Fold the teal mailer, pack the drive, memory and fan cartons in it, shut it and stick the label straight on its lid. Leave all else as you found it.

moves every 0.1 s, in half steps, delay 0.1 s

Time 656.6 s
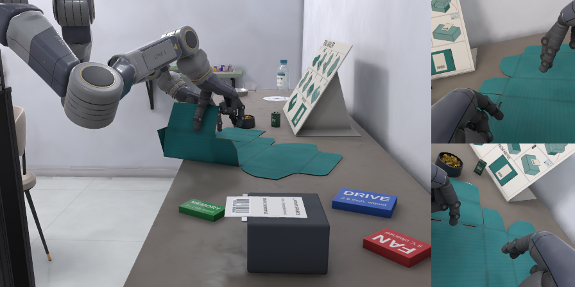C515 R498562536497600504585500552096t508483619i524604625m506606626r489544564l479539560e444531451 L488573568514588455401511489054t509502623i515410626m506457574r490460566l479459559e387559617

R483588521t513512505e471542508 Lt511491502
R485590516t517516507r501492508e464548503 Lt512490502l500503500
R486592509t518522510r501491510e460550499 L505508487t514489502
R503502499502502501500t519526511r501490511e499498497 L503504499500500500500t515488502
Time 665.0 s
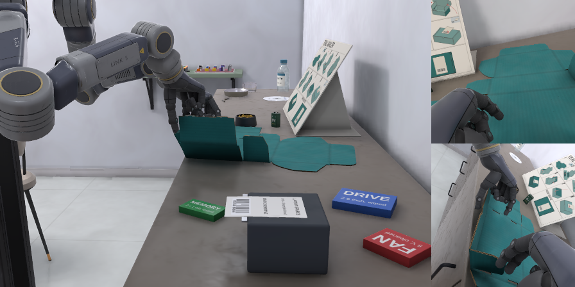C515 R478556515504600507543492590046t515516625i524577626m506577625r490540566l479539560e422530429 L488571568514588454401511491049t515497624i515410626m506457574r490460566l479461560e390552630

R521498485507482498500
R521498485507482498500
R520498487508482497500
R517498490507486498500
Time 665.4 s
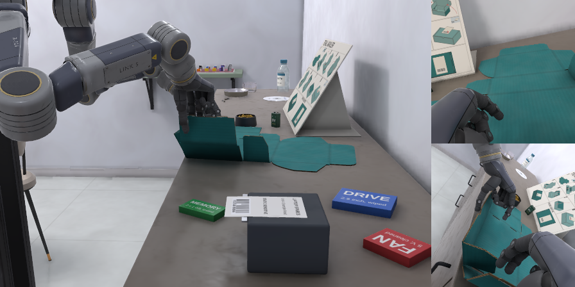C515 R483556512504599514530486594046t515516625i524577626m506577625r490540566l479539560e422530429 L488571568514588454401511491049t515497624i515410626m506457574r490460566l479461560e391552630

R513500490505488498500
R507500494
R501502498
hold
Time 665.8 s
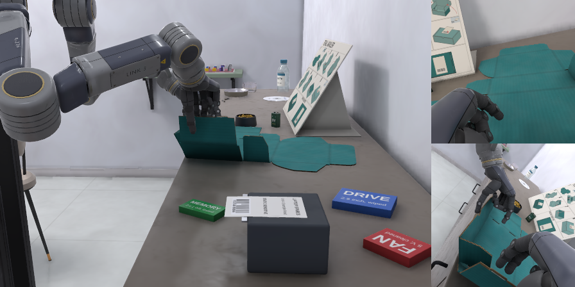C515 R486555511504598517523482596046t515516625i524577626m506577625r490540566l479539560e423531429 L488571568514588454401511491049t515497624i515410626m506457574r490460566l479461560e390552630

hold
Rt500508500i500495500m500495500
Le509494510
Rt500507500i500495500m500495500
R498502499t500506500i500495500m500495500
Rt500505500i500495500m500495500 L497500501
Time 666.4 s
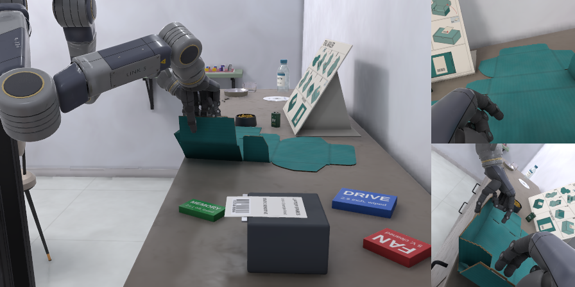C515 R486555511504598517523482596034t515523625i524572626m506572625r490540566l479539560e423531429 L488571568514588455401511491049t515497624i515410626m506457574r490460566l479461560e391551631

Rt500506500i500494500m500495500
Rt500506500i500494500m500495500
Rt500505500i500494500m500495500
Rt500506500i500494500m500494500
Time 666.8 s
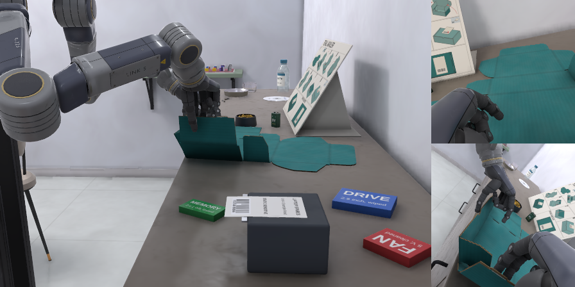C515 R486555510504598517523483596020t515530625i524565626m506566626r490540566l479539560e423531429 L488571568514588454401511491049t515497624i515410626m506457574r490460566l479461560e391551631

Rt500506500i500494500m500494500
Rt500506500i500494500m500494500
Rt500506500i500494500m500494500
Rt500506500i500494500m500494500
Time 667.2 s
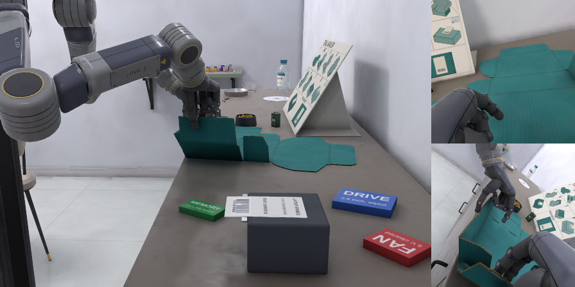C515 R486555510504598517523483596005t515537625i524557626m506558626r490540566l479539560e423531429 L488571568514588454401511491049t515497624i515410626m506457574r490460566l479461560e391551631

Rt500503499m500494499
Rt501509497i499496498m500497498r500500499l500500499
Rt502517493i498493496m499495496r500500497l500500497
Rt502524490i497491495m499493495l501500497
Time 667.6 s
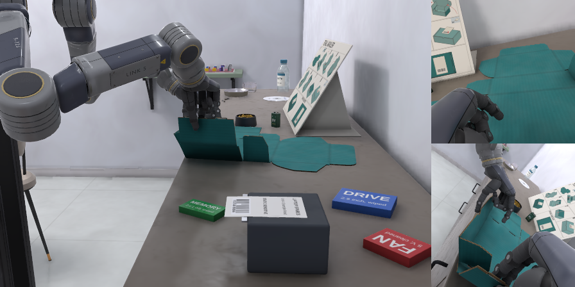C515 R486555510504598517523482596000t515539625i524553626m507554626r490540566l479539559e423531429 L488571568514588454401511491049t515497624i515410626m506457574r490460566l479461560e391551631

Rt502522491i497490496r500500497
Rt502520492m499491496r500500497l501501498 Le508496507
Rl501500498 Le509492514
Rr500500497l500500498 L497500501
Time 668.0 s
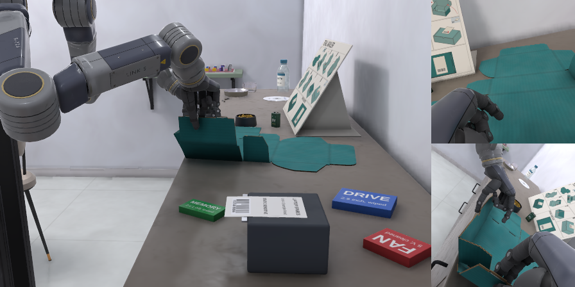C515 R486555510504598517524482596000t515541624i524554626m506554625r490540562l479540556e423531429 L488571568514588454401511491049t515497624i515410626m506457574r490460566l479461560e391551632

R498502499
R496502499r500501497l500500498 L498500499
L498500499
Rr500501498l500501498
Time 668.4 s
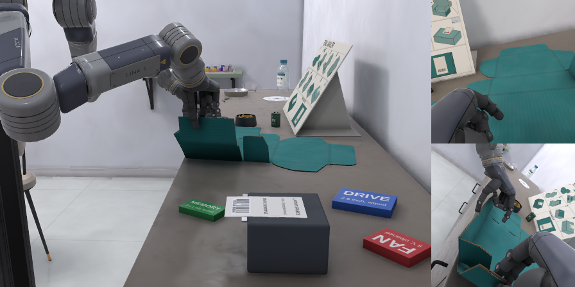C515 R486555510504598517523482596000t515541624i524554626m505554625r490540559l479540554e423531429 L488570568514588454401511491049t515497624i515410626m506457574r490460566l479461560e392550633

R498502499 L497500501
hold
Rr500501499l500501499 L497500501
R499502497
L498498499
Rr499501499
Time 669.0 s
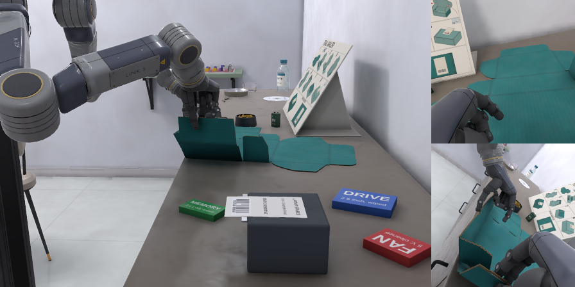C515 R486556510504598517523482596000t515541624i524554626m505554625r490542557l478541551e423531429 L488570568514588454401511491049t515497624i515410626m506457574r490460566l479461560e392550633

hold
hold
hold
R499502491
R502502479
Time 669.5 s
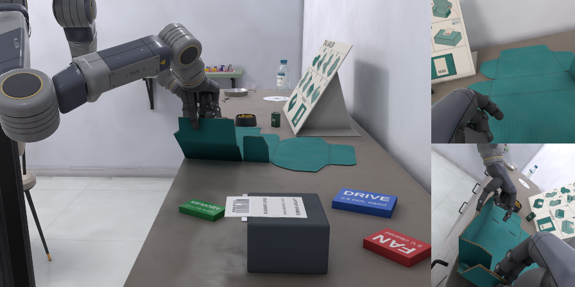C515 R486556510504598517523482596000t515541624i524554626m505554625r490542556l478541551e423531429 L488570568514588454401511491049t515497624i515410626m506457574r490460566l479461560e392550633

R506500470
R509500467500498500500e500486489
R511502466500496500500 L497500501e507496505
R513502467500494500500 Le507494505
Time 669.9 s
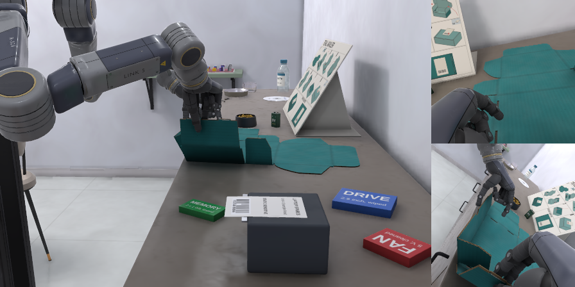C515 R488555503504598517522482596000t514541624i523554626m505554625r490542556l478541551e421530428 L488570568514588454401511491049t515497624i515410626m506457574r490460566l479461560e392550633

R517502468500492500500
R518502471498492499500
R519500469498492499500
R519500469500492500500
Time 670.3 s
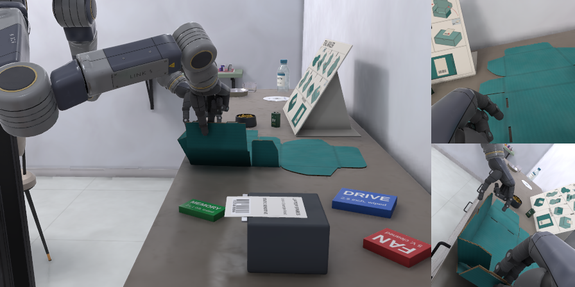C515 R492556496503598517517482597000t514541624i523554626m505554625r490542556l478541551e423528427 L488569568514588454401511491049t515497624i515410626m506457574r490460566l479461560e392550633

R518502471500492500500
R517502468500490500500
R517500468500490500500
R518500471498492499500
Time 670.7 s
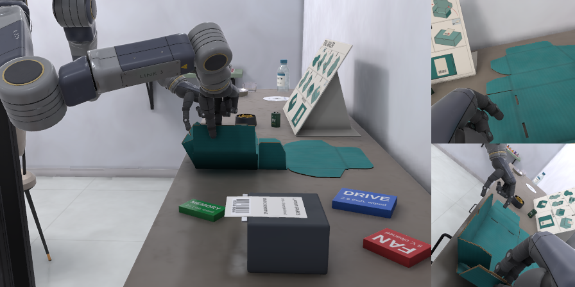C515 R497556489502598518510482598000t514541624i523554626m505554625r490542556l478541551e426526428 L488569568514588454401511491049t515497624i515410626m506457574r490460566l479461560e392550633

R514502475498494499500
R510502480500494500500
hold
R501500498
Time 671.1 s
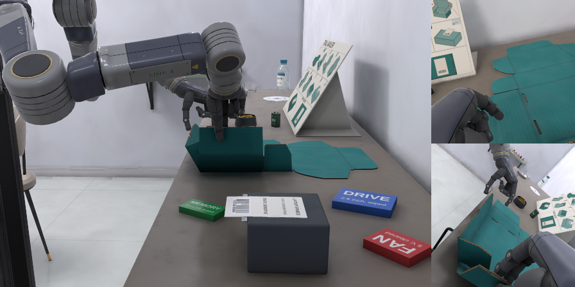C515 R500556484501598518505482598000t514541624i523554626m505554625r490542556l478541551e429524429 L488569568514588454401511491049t515497624i515410626m506457574r490460566l479461560e392550633

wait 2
Rt502515494i498492497m500494497
Rt501505498i499497499m500498499
Rt500499500i500501500m500501500
Rt500498500i500502500m500502500
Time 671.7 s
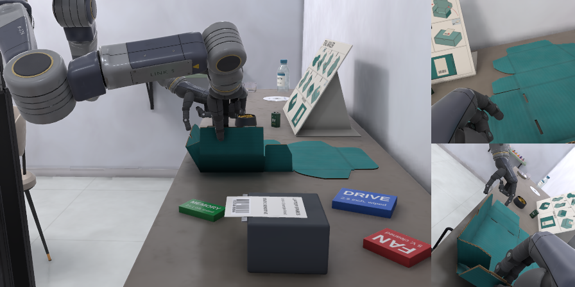C515 R500555484501598518505482598000t514540625i523554626m506555625r490542556l478541551e429523429 L488569568514588454401511491049t515497624i515410626m506457574r490460566l479461560e392550633

Rt500498500i500504500m500503500
Rt500497500i500504500m500504500
Rt500488500i500511500m500511500r500500503l500500503
Rt501481500i500513500m500517500r500499504l500499503
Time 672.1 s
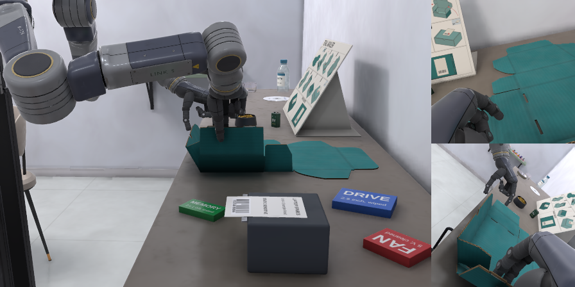C515 R500555484501598518505482598007t514537625i523559626m506559625r490542556l478541551e429523429 L488569568514588454401511491049t515497624i515410626m506457574r490460566l479461560e392550633

Rt501476500i500519500m500521500r500500505l501498506
Rt500474500i500526500m500522501r500500504l501499503
Rt500477500i500529499m501525500r500500503l500500503
Rt500477498i500524499m501524500r500500502l500500502
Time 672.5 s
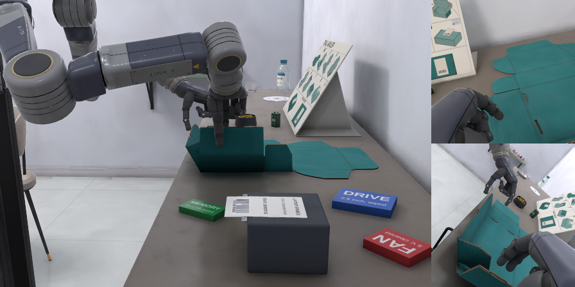C515 R500555484501598518505482598064t515507625i523586626m506586626r490542562l478540557e429523429 L488569568514588454401511491049t515497624i515410626m506457574r490460566l479461560e392550633

Rm500516499r500500502
Rt500492498i500506499
Rr500499501l501500501
Rr500499501
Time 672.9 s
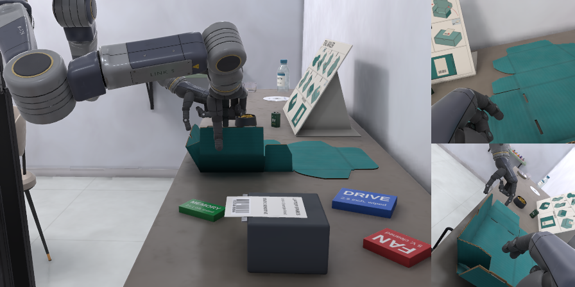C515 R500555484501598518505482598096t515489623i524606624m506606625r490542564l478540558e429523429 L488569568514588454401511491049t515497624i515410626m506457574r490460566l479461560e392550633

hold
Rr500499501l500499501
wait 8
R498500499
R498490499
R497480497
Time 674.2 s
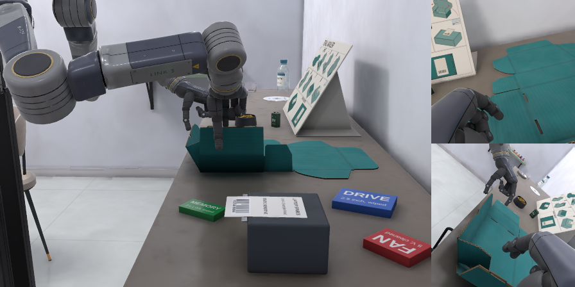C515 R500555484501598518505482598096t515488623i524606624m506606625r490540566l478539560e429523429 L488569568514588454401511491049t515497624i515410626m506457574r490460566l479461560e392550633

R498468495e506474490
R498462495
R498464506
R499470519
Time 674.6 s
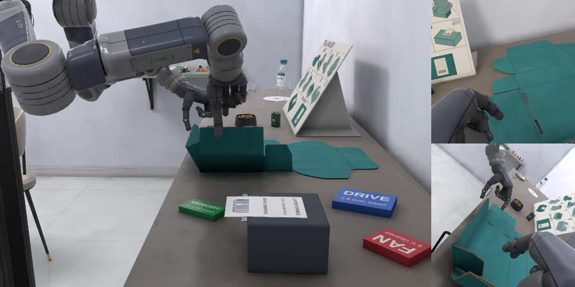C515 R500548483501598518505482598096t515488623i524606624m506606625r490540566l478539560e430520427 L488569568514588454401511491049t515497624i515410626m506457574r490460566l479461560e392550633

R498482532
R499494540
R499500545
R498502542
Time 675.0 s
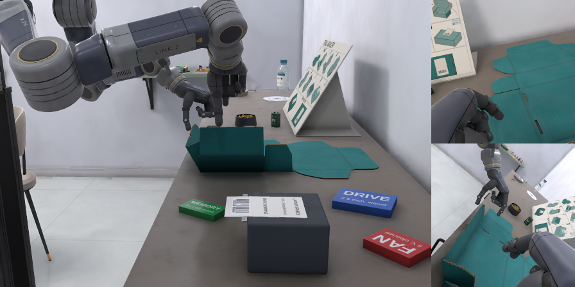C515 R500544490501598517505482598096t515488623i524606624m506606625r490540566l478539560e433519428 L488569568514588454401511491049t515497624i515410626m506457574r490460566l479461560e392550633

R498502542500502500500e516492509
R500506543497506501500
R501512541497514501500
R502518538497520501500
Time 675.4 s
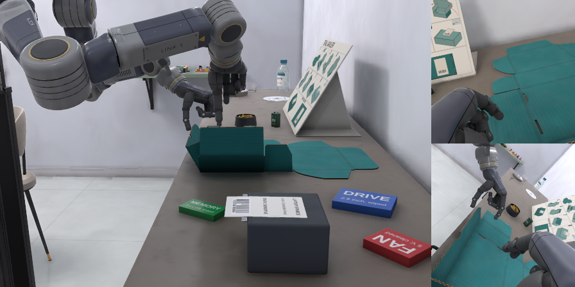C515 R500545500501599516508484598096t515488623i523606624m506606625r490540566l478539560e436518431 L488569568514588454401511491049t515497624i515410626m506457574r490460566l479461560e392550633

R503520531497522503500
R502522527496524505500
R503522525497526503500
R503522525497526503500
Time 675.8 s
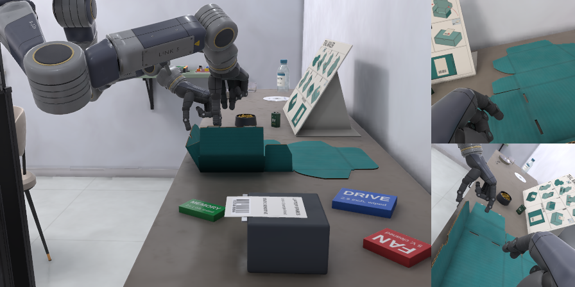C515 R502549507500599513526487596096t515488623i523606624m506606625r490540566l478539560e436520432 L488569568514588454401511491049t515497624i515410626m506457574r490460566l479461560e392550633

R504524523497526503500e506494502
R503524525497524503500
R503522525497524503500
R503522525495526502500
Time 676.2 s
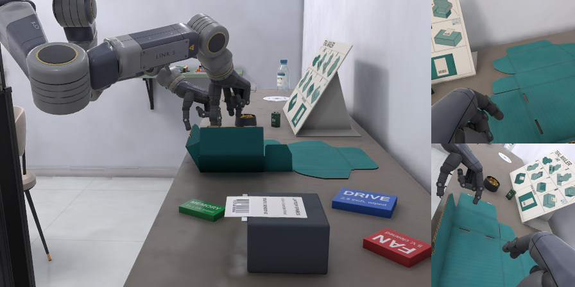C515 R503554512500599510545491589096t515488623i523606624m506606625r490540566l478539560e436521432 L488569568514588454401511491049t515497624i515410626m506457574r490460566l479461560e392550633

R504522523494526504500
R506522524496524505500
R505522526497524503500
R504522523497524503500
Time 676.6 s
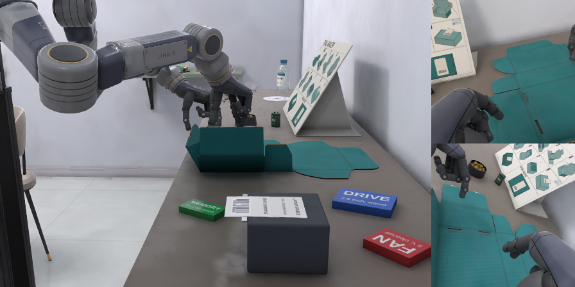C515 R504559517498600507561496579096t515488623i523606624m506606625r490540566l478539560e438521435 L488569568514588454401511491049t515497624i515410626m506457574r490460566l479461560e392550633

R501520520497522503500e515492510
R500514515497518501500
R501508509
hold
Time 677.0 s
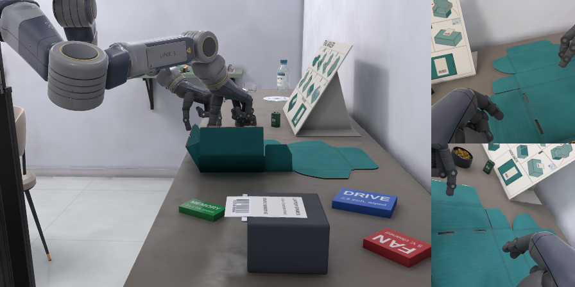C515 R505563521498600505572498569096t515488623i523606624m506606625r490540566l478539560e441520437 L488569568514588454401511491049t515497624i515410626m506457574r490460566l479461560e392550633

hold
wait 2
R496520499
R496540499
R498548499
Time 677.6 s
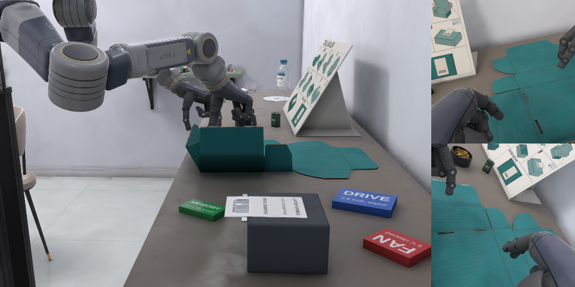C515 R505564521498600505572498569096t515488623i523606624m506606625r490540566l478539560e441521438 L488569568514588454401511491049t515497624i515410626m506457574r490460566l479461560e392550633

R498548499
R498548499e496512505
R498546499
R499536497
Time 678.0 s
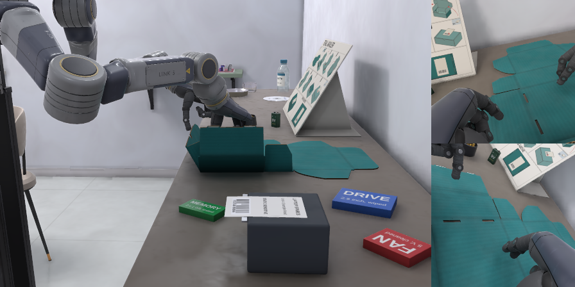C515 R505575521498600505572498569096t515488623i523606624m506606625r490540566l478539560e439526439 L488569568514588454401511491049t515497624i515410626m506457574r490460566l479461560e392550633

R496526499
R496524499
R496530499m500500501
R496530499496500505500
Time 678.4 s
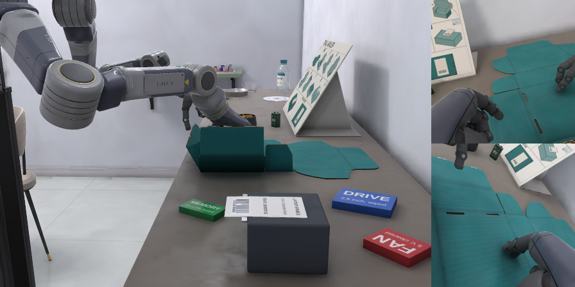C515 R505579522499600506572496569096t514487623i523606624m506606625r490540566l478539560e438529440 L488569568514588454401511491049t515497624i515410626m506457574r490460566l479461560e392550633

Rm501500501
Rt501501500
hold
Rt501502501m500501502
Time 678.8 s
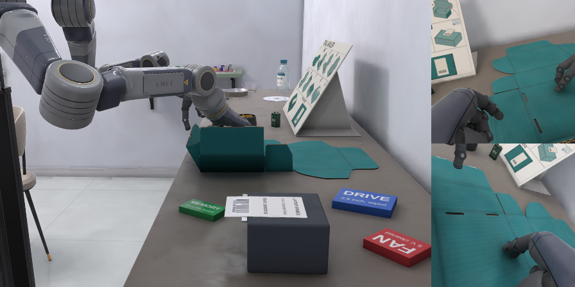C515 R505579522500600506572496569096t515486622i523606624m506606624r490540566l478539560e438529440 L488569568514588454401511491049t515497624i515410626m506457574r490460566l479461560e393550633

Rt501503501
hold
Rt501503501m500502502
Rt501504501
hold
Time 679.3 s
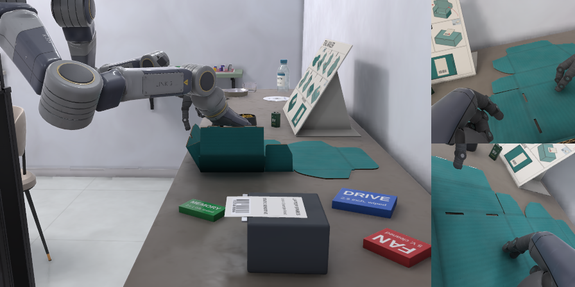C515 R505579522500600506572496569096t515487622i523606624m506606625r490540566l478539560e438529440 L488569568514588454401511491049t515497624i515410626m506457574r490460566l479461560e393550633

Rt502505501
Rm500502501
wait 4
Rm500500501
hold
hold
Rm499499501
hold
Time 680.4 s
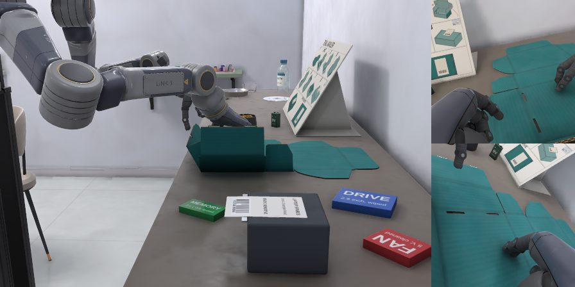C515 R505579521500600505572497569096t515488623i523606624m506608625r490540566l478539560e438529440 L488569568514588454401511491049t515497624i515410626m506457574r490460566l479461560e393550633

hold
hold
Rm500498501
hold
hold
hold
Rm499497502
hold
hold
hold
hold
Rm499496502
hold
hold
hold
hold
Rm500495502
hold
hold
hold
hold
Rm499495503
Rm499494503
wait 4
Rt501504500
hold
